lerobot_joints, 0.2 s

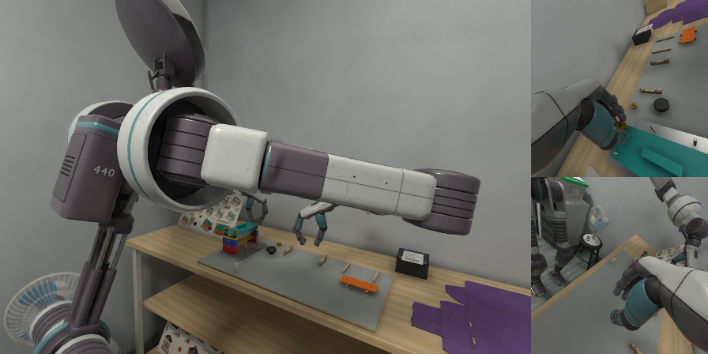R joints 95 51 -87 104 -66 68 112, 593 -135 177, 0 0 -100, -38 93 0, 31, tips 21 32 153, 34 83 155, 9 84 154. L joints 85 62 -79 106 70 -47 11, 704 256 147, 0 -1 -100, -82 58 0, 16, tips 21 -39 153, 34 -75 155, 9 -74 154. Torso joints 511. Camera -242 -659 550, 73 67 -14, 68 -73 4
{"right_j1.pos": 94.6, "right_j2.pos": 51.5, "right_j3.pos": -86.5, "right_j4.pos": 104.1, "right_j5.pos": -66.3, "right_j6.pos": 67.7, "right_j7.pos": 112.3, "right_grip.pos": 26, "right_thumb_x.pos": 21.4, "right_thumb_y.pos": 32.1, "right_thumb_z.pos": 153.0, "right_index_x.pos": 33.8, "right_index_y.pos": 83.1, "right_index_z.pos": 154.6, "right_middle_x.pos": 9.2, "right_middle_y.pos": 83.5, "right_middle_z.pos": 154.3, "left_j1.pos": 85.4, "left_j2.pos": 62.3, "left_j3.pos": -79.5, "left_j4.pos": 106.2, "left_j5.pos": 70.4, "left_j6.pos": -46.6, "left_j7.pos": 11.3, "left_grip.pos": 13, "left_thumb_x.pos": 21.5, "left_thumb_y.pos": -38.7, "left_thumb_z.pos": 153.2, "left_index_x.pos": 33.6, "left_index_y.pos": -75.4, "left_index_z.pos": 154.6, "left_middle_x.pos": 9.1, "left_middle_y.pos": -74.1, "left_middle_z.pos": 154.1, "t1.pos": 511.1}

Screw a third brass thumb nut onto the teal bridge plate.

{"right_j1.pos": 94.6, "right_j2.pos": 51.4, "right_j3.pos": -86.5, "right_j4.pos": 104.1, "right_j5.pos": -66.3, "right_j6.pos": 67.7, "right_j7.pos": 112.4, "right_grip.pos": 26, "right_thumb_x.pos": 22.0, "right_thumb_y.pos": 31.9, "right_thumb_z.pos": 153.0, "right_index_x.pos": 33.8, "right_index_y.pos": 83.1, "right_index_z.pos": 154.7, "right_middle_x.pos": 9.2, "right_middle_y.pos": 83.5, "right_middle_z.pos": 154.4, "left_j1.pos": 85.8, "left_j2.pos": 61.4, "left_j3.pos": -79.2, "left_j4.pos": 102.3, "left_j5.pos": 83.6, "left_j6.pos": -46.7, "left_j7.pos": -9.7, "left_grip.pos": 1, "left_thumb_x.pos": 22.8, "left_thumb_y.pos": -47.0, "left_thumb_z.pos": 151.3, "left_index_x.pos": 32.6, "left_index_y.pos": -70.6, "left_index_z.pos": 153.5, "left_middle_x.pos": 8.5, "left_middle_y.pos": -73.0, "left_middle_z.pos": 153.4, "t1.pos": 511.1}
